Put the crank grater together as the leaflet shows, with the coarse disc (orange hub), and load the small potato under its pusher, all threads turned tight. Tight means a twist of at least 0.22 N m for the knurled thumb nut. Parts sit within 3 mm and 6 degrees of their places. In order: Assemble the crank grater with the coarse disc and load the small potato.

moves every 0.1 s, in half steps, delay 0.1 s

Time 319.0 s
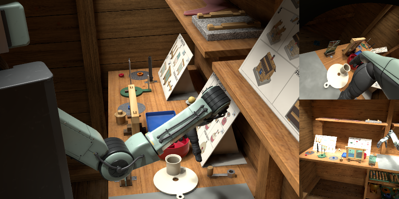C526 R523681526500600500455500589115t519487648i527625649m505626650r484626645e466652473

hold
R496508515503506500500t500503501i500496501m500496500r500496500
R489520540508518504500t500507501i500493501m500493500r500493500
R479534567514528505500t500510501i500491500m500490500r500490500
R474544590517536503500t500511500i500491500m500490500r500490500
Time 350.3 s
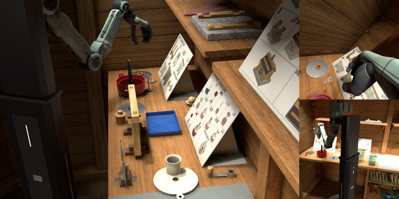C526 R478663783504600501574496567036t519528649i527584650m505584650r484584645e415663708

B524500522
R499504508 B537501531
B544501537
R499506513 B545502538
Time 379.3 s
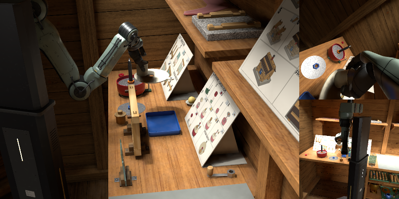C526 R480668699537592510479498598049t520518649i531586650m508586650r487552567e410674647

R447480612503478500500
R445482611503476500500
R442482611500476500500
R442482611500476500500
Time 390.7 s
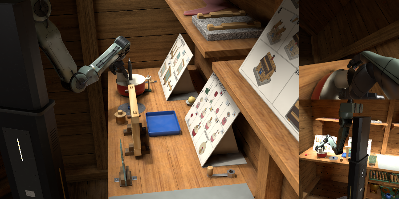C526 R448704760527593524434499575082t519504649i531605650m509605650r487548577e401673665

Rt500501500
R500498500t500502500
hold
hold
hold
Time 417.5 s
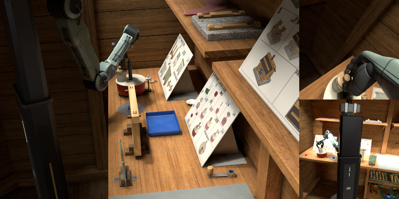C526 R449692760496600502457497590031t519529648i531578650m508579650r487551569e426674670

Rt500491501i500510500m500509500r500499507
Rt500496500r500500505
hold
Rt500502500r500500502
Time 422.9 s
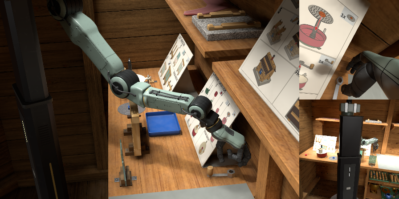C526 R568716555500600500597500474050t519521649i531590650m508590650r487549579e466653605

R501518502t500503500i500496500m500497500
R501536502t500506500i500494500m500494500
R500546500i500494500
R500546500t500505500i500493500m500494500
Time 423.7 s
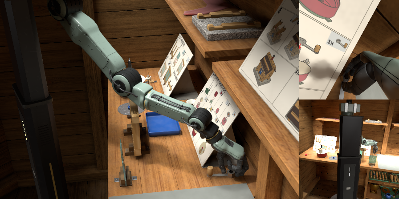C526 R569730555500600500597500474029t520531649i531578651m508579650r487549579e469650603

R498508501t500506500m500494500
Rt500507499m500494499
Rt500508499m500494499
Rt500503499m500495500
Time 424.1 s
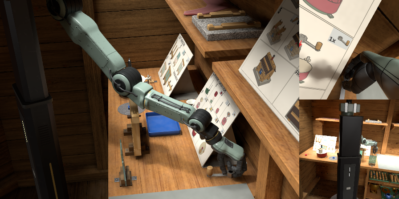C526 R569730555500600500597500474023t520533649i531578651m508572650r487549579e469649603

Rt500508498i499494498m500498499
Rt501521494i498488496m500493496r500500497
R498508501502500499500t503533488i497483494m499488493r500500496
Rt504536486i497482494m499486493
R500500500t504535487r500500497
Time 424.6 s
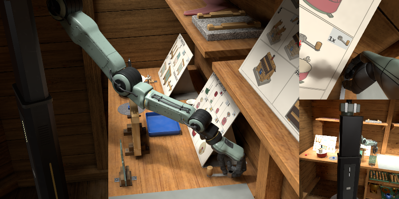C526 R569730555500600501597500474018t519536648i531576650m507569649r487549576e469649603

R500490500t504534487i497481494r500500497
R500470500t503531489i497482494m500489494r500500497
R498454501t502523492i498485495m500492496r500501497
R498454501r500501497
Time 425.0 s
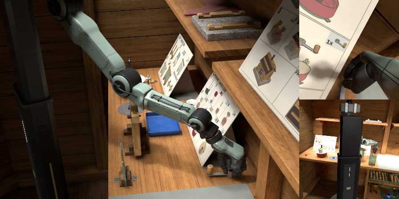C526 R569726555500600500597500474017t519537648i531577650m507569649r487549573e467652604

R500464500t503527491i498484495m500490495r500501497
R500482500t503530489i497482494m500489494r500501497
Rt504533487i496481493m500487493
Rr500501498
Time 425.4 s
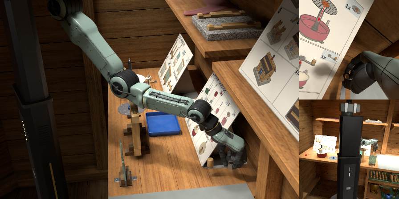C526 R568720555500600500597500474017t519536648i532576650m508569649r487550569e466653605

Rr500501499
hold
hold
R483480493500492500500
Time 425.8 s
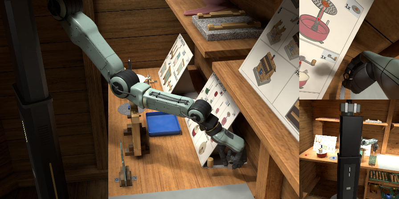C526 R568720555500600500597500474017t520537648i531577650m508569649r487551567e466652605

R463460487500482500500
R443442487500474500500
R427430491502466499500
R417426508502460496500
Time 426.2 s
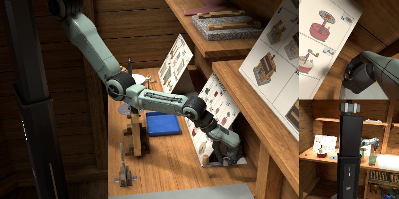C526 R561712553501600500599499486017t520537648i531577650m508569649r487551567e461656604

R411430530503458498500
R415440556503458500500
R423448578504458499500
R431460592504462499500
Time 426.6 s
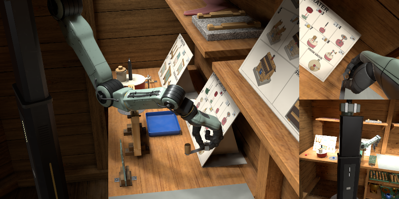C526 R543697559504600500599496516017t520537648i531577650m508569649r487551567e450663605

R438470602503466500500
R443478610504468502500
R450482612504472502500
R454486614504474502500
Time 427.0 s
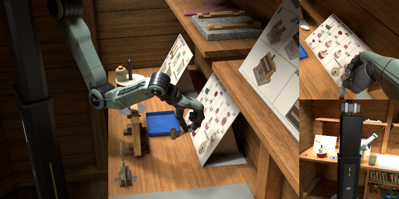C526 R528689584506600503590494544017t520537648i531577650m508569649r487551567e440671616

R455488616504474502500
R457490618502476503500
R458492619502478503500
R461492620501478502500
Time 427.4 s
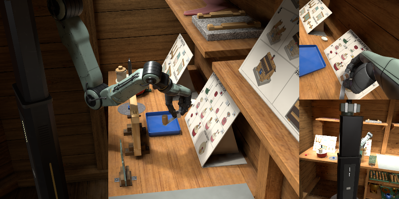C526 R519687606504600504582494557017t520537648i531577650m508569649r487551567e434675625

R461492617501478502500
R461492617502480503500
R461492620502482503500
R461492620501482502500
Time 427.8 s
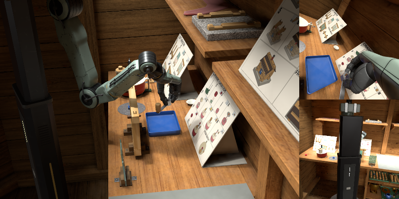C526 R511685632503600504572495569017t520537648i531577650m508569649r487551567e426678634

R462492618501480502500
R462492618501480502500
R459492618501482502500
R460492615501484502500t502533488m499487494
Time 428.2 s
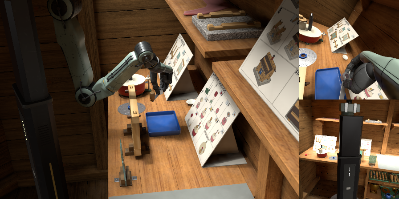C526 R502683659501600503561497579017t520537648i531577650m508569649r487551567e420679641

R460490612500484500500
R462490611500484500500
R461490610501484502500
R461490610501484502500
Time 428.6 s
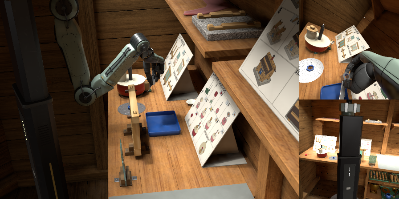C526 R493681686501600501550499587017t520537649i531577650m508569649r487551567e418679645

R461488610501484502500
R459488611501484502500
R456488613503482500500
R455486616503482500500
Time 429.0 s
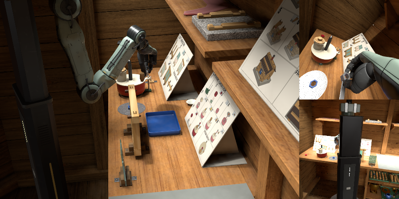C526 R485679708500600500541500591017t520537649i531577650m508569649r487551567e421679649

R455484616500484500500
R453484616500484500500
R453484616503484500500
R452484611503484500500
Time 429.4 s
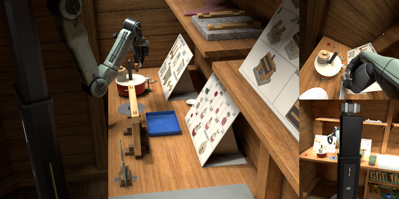C526 R474676736500600499527501596017t520537649i531577650m508569649r487551567e427676663

R451482607501484502500
R459484591503488500500
R471488565503492500500
R481492538503494500500
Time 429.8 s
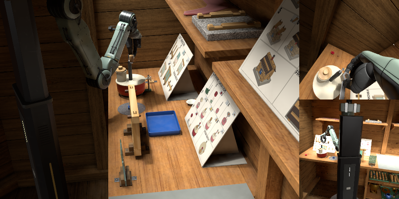C526 R466673756500600498518502598017t520537649i531577650m508569649r487551567e429673674

R492496516
hold
hold
hold
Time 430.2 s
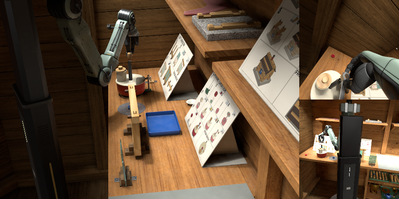C526 R464672761500600499516501599017t520537649i531577650m508569649r487551567e430672677

hold
R500518500497498500500
R500536500496494498500
R498536501
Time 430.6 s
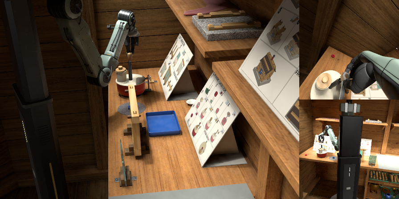C526 R464675761500600498514502599017t520537649i531577650m508569649r487551567e429672675

R498528501
R500522500
R499520498
R500522500
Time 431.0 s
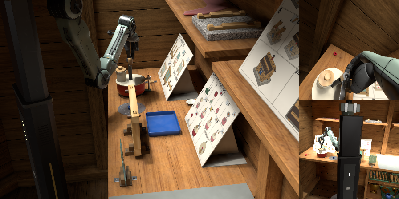C526 R464680761501600498513502599017t520537649i531577650m508569649r487551567e427673673

R500524500500502500500
R502516499
hold
R500502500
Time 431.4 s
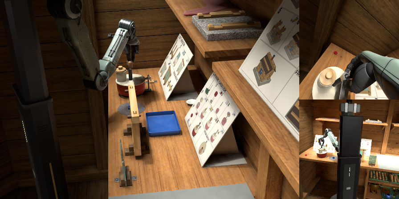C526 R464685761501600498514502599017t520537649i531577650m508569649r487551567e426674671

R500502500
Rt501525491i498485495m499490495
Rt500509498i499495499m500497499
Rt500499500i500501500m500501500
hold
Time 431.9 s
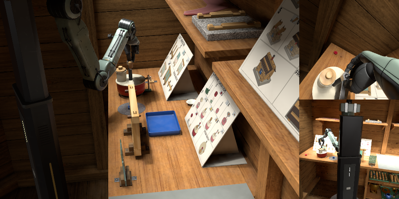C526 R464685761501600498514502599019t519535649i531577650m508569649r487551567e426674671

Ri500501500m500501500
R500500500t500500499m500501500
Rt500498500i500503500m500503500
Rt500494500i499506500m500510500r500499503
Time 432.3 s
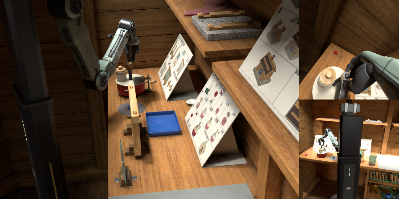C526 R464685761501600498514502599022t519534649i531579650m508571649r487551567e426674671

Rt500491500i499509499m500514500r500497507
Rt500491500i500510500m500514501r500497508
Rt500491500i500510500m500512501r500499507
Ri500506500r500500505
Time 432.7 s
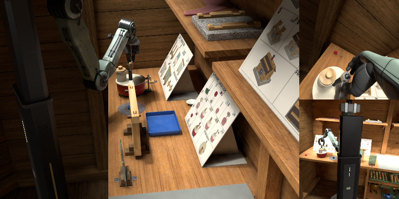C526 R464685761501600498514502599045t519524649i531590650m508586650r487548575e426674671

Ri500502500m500504500
Rt500499500i500499500r500500502
hold
Rr500500501
R500496500
R500482500
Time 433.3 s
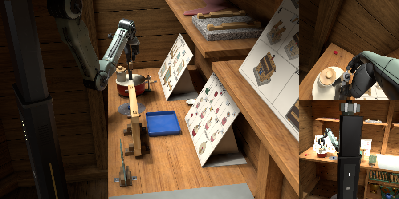C526 R464685761501600498514502599053t519520649i531593650m508592650r487548580e426674671

R500464503
R501440514
R498428531498502501500
R493468569498504501500
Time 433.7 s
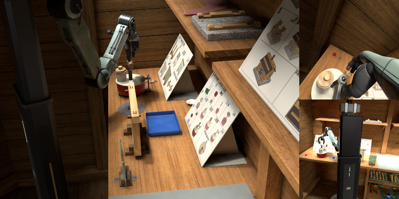C526 R464675763501600498514502599053t519520649i531593650m508592650r487548580e430670679

R486522601498506501500
R481554610501506502500
R480568606503506500500
R477576598
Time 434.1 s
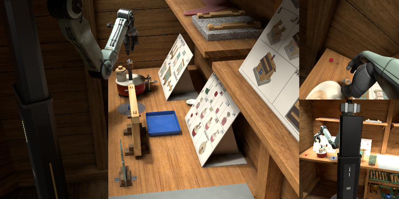C526 R461678781499600497518503598053t519520649i531592650m508592650r487548580e430667688

R473580593504504499500
R470586588504506499500
R466588583506504498500
R463586576506504498500
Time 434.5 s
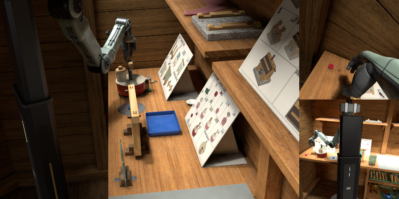C526 R456695802499600496521504598053t519520649i531592650m508592650r487548580e427662697

R462582567506504498500
R460578558
R462572550504502499500
R470554534
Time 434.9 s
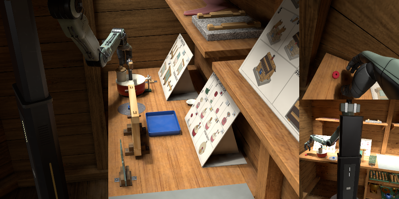C526 R446715820499600498524502597053t519520649i531592650m508592650r487548580e424655708

R478536521504502499500
R490520510
hold
hold
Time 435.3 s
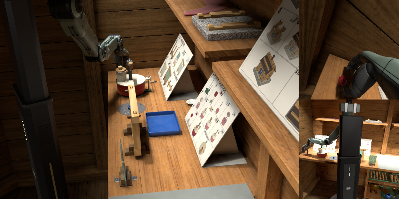C526 R443722824500600500525501597053t519520649i531592650m508592650r487548580e422653710

hold
hold
R499518498t500502500i500498500m500498500
R499534498t500505500i500495500m500495500
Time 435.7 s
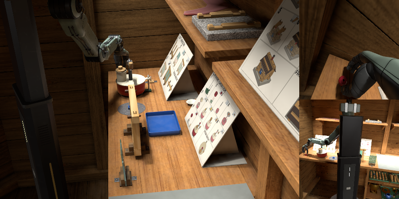C526 R443722824500600500525500597053t519520649i531592650m508592650r487548580e422653710

R500538500499500498500t500505500i500494500m500495500
R500534500t500505500i500494500m500495500
R499528498t500504500i500494500m500495500
R502516499t500504500i500494500m500495500
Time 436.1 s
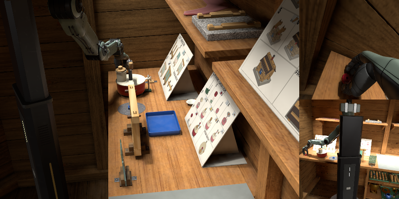C526 R442730824500600499525501597043t519525649i531586650m508587650r487548580e423651712

R502506499t500504500i500494500m500495500
Rt500504500i500494500m500495500
R500500500t500505500i500494500m500495500
Rt500505500i500494500m500495500
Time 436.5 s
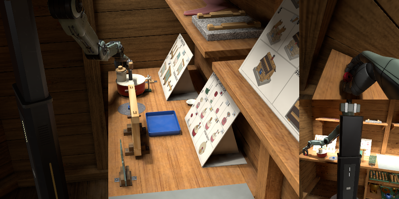C526 R443732824500600500525500597031t520530649i531579650m508580650r487548580e423651712

Rt500500499i500499500m500494500
Rt500505499i499497499m500498499
Rt501513497i499494498m500496498r500500497
Rt502520495i499491497m500494496r500500496
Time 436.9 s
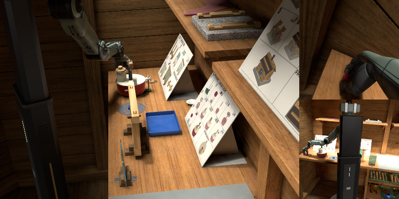C526 R443732824500600500525500597027t519530649i531576650m508576650r487548580e423651713

hold
Ri499490497m500492497r500500497
R500492500r500500497
R500482500t501518495i498490497r500500497
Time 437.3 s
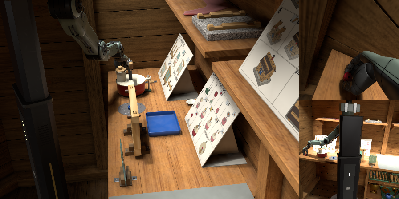C526 R443732824500600499525500597025t520532648i531576650m508577650r487548575e423651712

R500468500m499491497r500501497
R499456498t501519495r500501497
R499456498i498489497r500501497
R500466500r500501497
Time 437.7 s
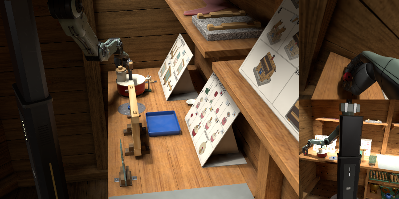C526 R443725824500600500525500597025t520533648i531576650m508576650r487549571e422653710

R501482502
hold
Rt502520495r500502499
hold
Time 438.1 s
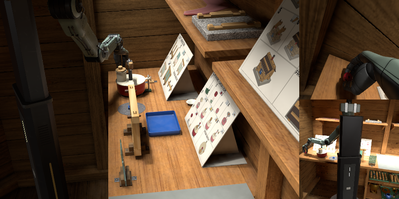C526 R443721824500600500525500597025t519532648i531576650m508576650r487550569e422653710

R500498500
R500490500e499492498
R500474500e499476498
R499460498e499464498
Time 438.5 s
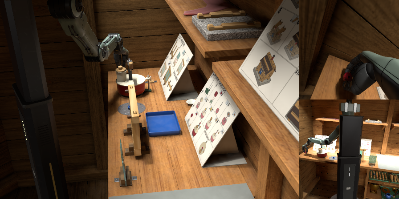C526 R443718824500600500525500597025t520533649i531576650m508576650r487552568e422651710

R499450498e499460498
R499452498e499460498
R500458500e500460500
R500462500e500460500
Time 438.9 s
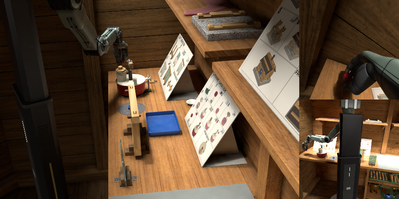C526 R442707824500600500525500597025t520533649i531576650m508576650r487552568e422642710

R501464502e500460500
R500472500e500460500
R502486499e500474500
hold
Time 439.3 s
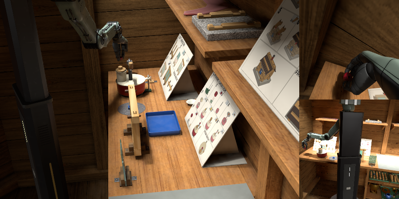C526 R442702824500600500525500597025t520533649i531576650m508576650r487552568e422635710

hold
hold
hold
R512492482500496500500
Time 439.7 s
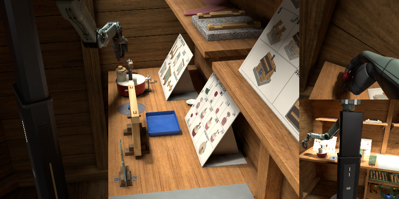C526 R443702824500600500525500597025t520533649i531576650m508576650r487552568e422634710

R528482460500492500500
R540472439501488502500
R548462423500484503500
R546456410497480502500
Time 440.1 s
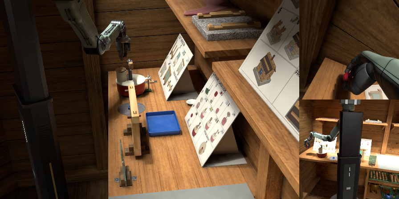C526 R449697814500600500518500598024t520533649i531576650m508576650r487552568e424640702

R543450402497480502500
R537446397497478502500
R530440395497476502500
R524436394497474502500
